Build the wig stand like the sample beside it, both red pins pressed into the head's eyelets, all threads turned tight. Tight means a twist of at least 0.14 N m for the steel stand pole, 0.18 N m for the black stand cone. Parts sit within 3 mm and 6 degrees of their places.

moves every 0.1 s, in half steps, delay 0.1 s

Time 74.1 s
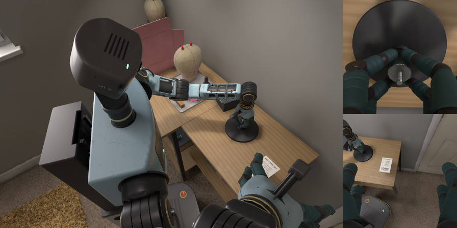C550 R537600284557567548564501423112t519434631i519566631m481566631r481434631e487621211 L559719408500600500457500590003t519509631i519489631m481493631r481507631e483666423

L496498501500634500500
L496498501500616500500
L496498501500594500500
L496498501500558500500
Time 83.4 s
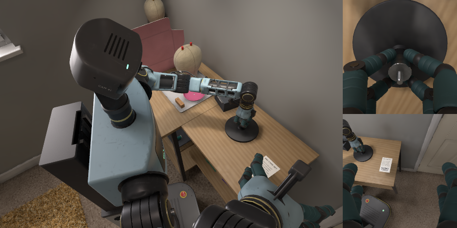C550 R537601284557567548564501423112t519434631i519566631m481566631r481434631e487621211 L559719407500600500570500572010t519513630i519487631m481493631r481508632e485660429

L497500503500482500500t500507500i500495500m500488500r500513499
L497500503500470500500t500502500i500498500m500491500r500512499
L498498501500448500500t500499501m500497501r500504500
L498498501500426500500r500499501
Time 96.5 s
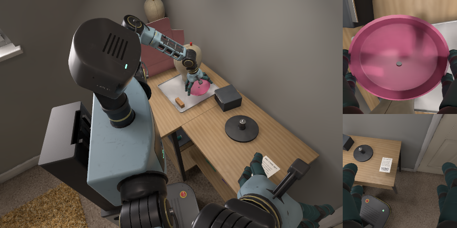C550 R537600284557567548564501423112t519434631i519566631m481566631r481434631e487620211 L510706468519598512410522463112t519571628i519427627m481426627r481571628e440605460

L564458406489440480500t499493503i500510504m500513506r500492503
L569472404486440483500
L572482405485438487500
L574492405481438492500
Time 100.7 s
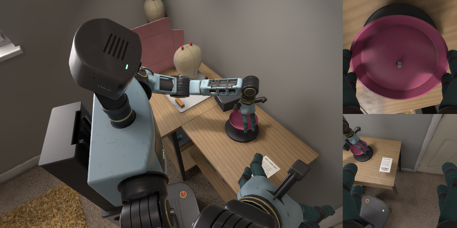C550 R537600284557567548564501423112t519434631i519566631m481566631r481434631e487621211 L559711407500600500517500401112t519571629i519428628m481427627r481571628e485664425

L498510499
L498510501
L498508501
L498498501i500508502m500514505
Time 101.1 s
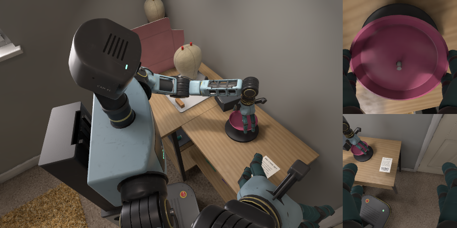C550 R537600284557567548564501423112t519434631i519566631m481566631r481434631e487621211 L559712407500600500517500401112t519571629i519428628m481427627r481571628e485664425

hold
hold
hold
hold
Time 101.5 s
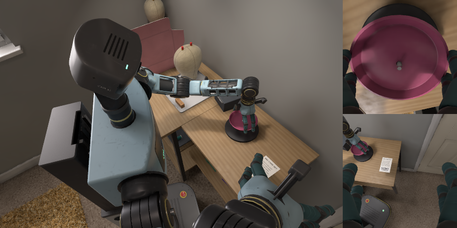C550 R537601284557567548564501423112t519434631i519566631m481566631r481434631e487621211 L559712407500600500516500401112t519571629i519428627m481427627r481571628e485664425

hold
Lt500496502i500504502m500507503r500497501
Lt499500500i500500501m500499500r500501500
Lt500502499i500498499m500498499r500502499
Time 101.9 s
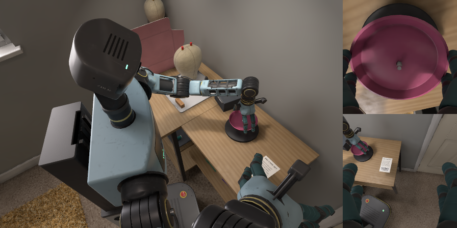C550 R537600284557567548564501423112t519434631i519566631m481566631r481434631e487621211 L559712407500600500516500401112t519571628i519428627m481427627r481571628e485664425

Lt500504497i500496497m500496497r500504497
Lt500511492i500488492m500491493r500510492
Li500489493r500509493
Li500495497m500495497
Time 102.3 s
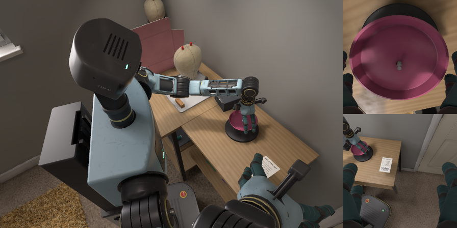C550 R537600284557567548564501423112t519434631i519566631m481566631r481434631e487621211 L559712407500600500516500401112t519579623i519421623m481420623r481578624e485664425

Lt500502499m500499499r500503498
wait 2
L498494501r500501500
L498488501
L498476501
L498466499
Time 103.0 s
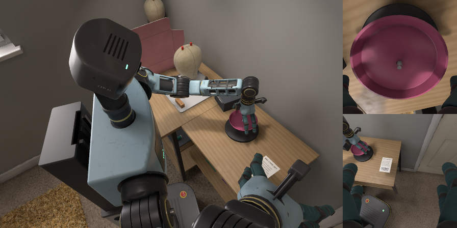C550 R537600284557567548564501423112t519434631i519566631m481566631r481434631e487621211 L559711407500600500516500401112t518583621i519418621m481418621r481582621e485664425

L498466499
L498476501
hold
hold
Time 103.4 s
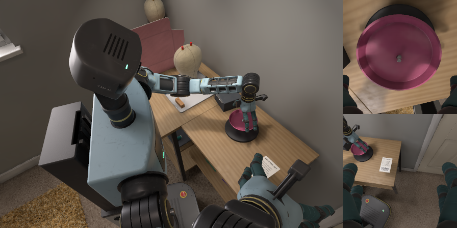C550 R537600284557567548564501423112t519434631i519566631m481566631r481434631e487621211 L559706407500600500516500401112t518583621i519418621m481418621r481582621e485663425

hold
L498488501501502496500t500497502i500503502m500502502r500497502
L496472507504508493500t500498501i500504502m500505503r500496502
L490454526510526486500t500497501i500502501m500502501r500498501
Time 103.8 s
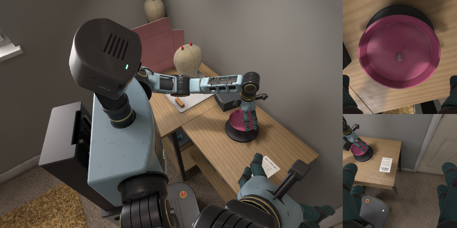C550 R537600284557567548564501423112t519434631i519566631m481566631r481434631e487621211 L559705407501600501516500401112t518581622i519419622m481419622r481581622e485663426

L483442551516546480500t500496502i500505503m500505503r500495503
L472440579519552479500t500499501i500499500m500499500r500501500
L464446600518548480500i500499500r500501500
L456458612517538484500i500498499m500498499
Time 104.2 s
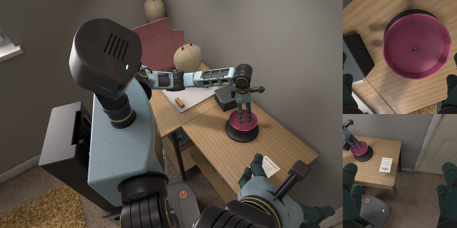C550 R537600284557567548564501423112t519434631i519566631m481566631r481434631e487621211 L556696417513599508492509401112t518579623i519422624m481422624r481579623e480661433

L454470618514532489500e421460576
L452482619512526493500
L451492621509524497500
L449502620508524502500
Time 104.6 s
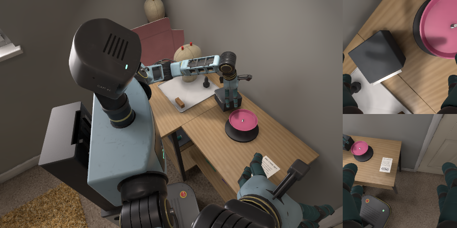C550 R537600284557567548564501423112t519434631i519566631m481566631r481434631e487621211 L549691437522597513474518405112t518579623i519420623m481420623r481580623e466655447

L449510620505524506500
L448518618501524511500
L448524616500524513500
L448530616497524516500
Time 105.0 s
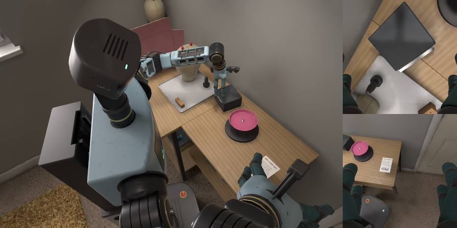C550 R537600284557567548564501423112t519434631i519566631m481566631r481434631e487621211 L540693457520597511460519410112t518579623i519420623m481420623r481580623e454647454

L447534614495522517500
L445538613492512519500
L446542609490500520500
L447544599490488518500
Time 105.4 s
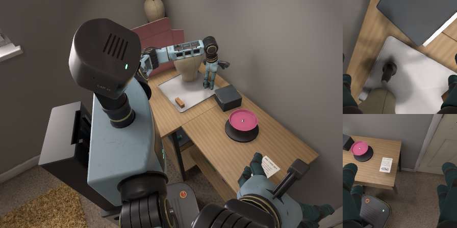C550 R537600284557567548564501423112t519434631i519566631m481566631r481434631e487621211 L531699477511599506449511415112t518579623i519420623m481420623r481580623e450643456

L451542586491482516500
L460536565494484513500
L470526545495488511500
L484516525
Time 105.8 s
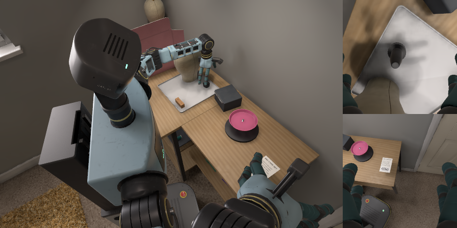C550 R537600284557567548564501423112t519434631i519566631m481566631r481434631e487621211 L523706491502600500456501410112t518579623i519420623m481420623r481580623e454644456

L493506508
hold
hold
hold
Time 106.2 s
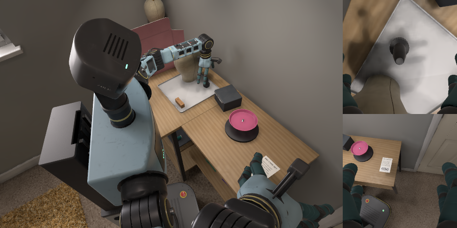C550 R537600284557567548564501423112t519434631i519566631m481566631r481434631e487620211 L522708493500600499457499410112t518579623i519420623m481420623r481580623e456645455

hold
hold
L499498498
hold
L499498498
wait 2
L499510498t500487508i500514508m500513508r500485508
L499524498
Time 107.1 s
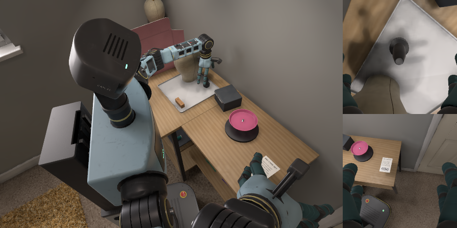C550 R537600284557567548564501423112t519434631i519566631m481566631r481434631e487620211 L522708493500600499457499409112t518579623i519421623m481421623r481580623e456645455

L500544500502500501500t500487506i500513507m500513507r500486507
L500560500t500487502i500512503m500513503r500489503
L500564500t500489500i500511501m500512501r500489501
L498562499t500488500i500513500m500513500r500487500
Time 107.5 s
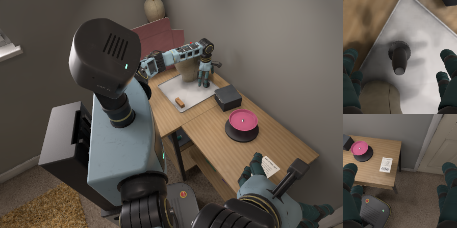C550 R537600284557567548564501423112t519434631i519566631m481566631r481434631e487620211 L522715493500600500458500409107t518561631i519437631m481437631r481563631e458647454

L498552499t500488500i500512500m500512500r500488500
L498540499t500487500i500512500m500512500r500488500
L499524498t500488500i500512500m500512500r500488500
Lt500488500i500512500m500512500r500488500
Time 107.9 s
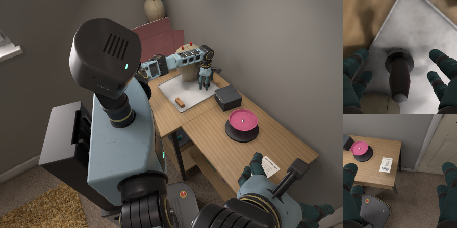C550 R537600284557567548564501423112t519434631i519566631m481566631r481434631e487620211 L522724493500600500457500409078t519545631i519451631m481451631r481549631e461651451

Lt500489500i500512500m500512500r500488500
Lt500495500i500510500m500510500r500490500
Lt500496500i500505500m500505500r500495500
Lt500499500i500501500m500501500r500499500
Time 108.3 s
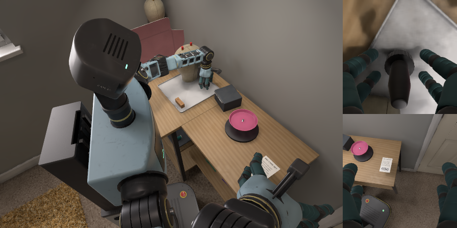C550 R537600284557567548564501423112t519434631i519566631m481566631r481434631e487620211 L522725493500600500457500410054t519535631i519464631m481464631r481536631e461651451

Lt500495499i500506499m500506499r500494499
Lt500495500i500505500m500505500r500495500
Lt500495500i500505500m500505500r500495500
Lt500496500i500505500m500505500r500495500
Lt500495500i500505500m500505500r500495500
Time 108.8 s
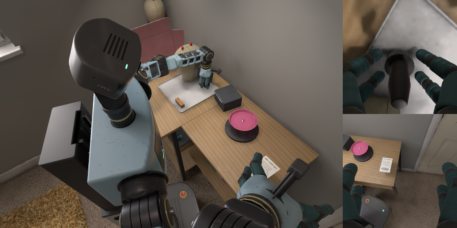C550 R537600284557567548564501423112t519434631i519566631m481566631r481434631e487620211 L522725493500600500457500409043t519529631i519469631m481469631r481530631e461651451

Lt500495500i500505500m500505500r500495500
Lt500496500i500505500m500505500r500495500
Lt500496500i500505500m500505500r500495500
Lt500496500i500505500m500505500r500495500
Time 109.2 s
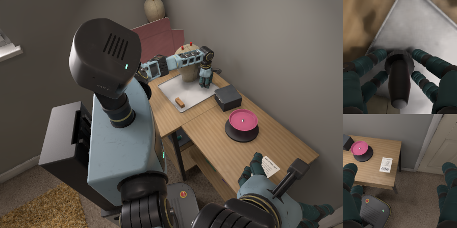C550 R537600284557567548564501423112t519434631i519566631m481566631r481434631e487620211 L522725493500600500457500409032t519523631i519475631m481475631r481525631e461651451

Lt500496500i500505500m500505500r500495500
Lt500496500i500505500m500505500r500495500
Lt500501500i500502500m500499500r500495500
Lt500497499i500505499m500504499r500496499
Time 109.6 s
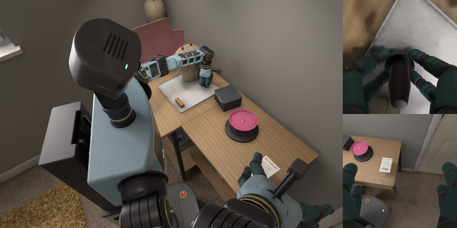C550 R537600284557567548564501423112t519434631i519566631m481566631r481434631e487620211 L522725493500600500457500409025t519520631i519479631m481479631r481520631e461651451

Lt500491497i500513496m500513496r500488496
Lt500486495i500521492m500522492r500481492
Lt500486494i500523490m500523490r500479490
L498496499t500487495m500522491r500479491
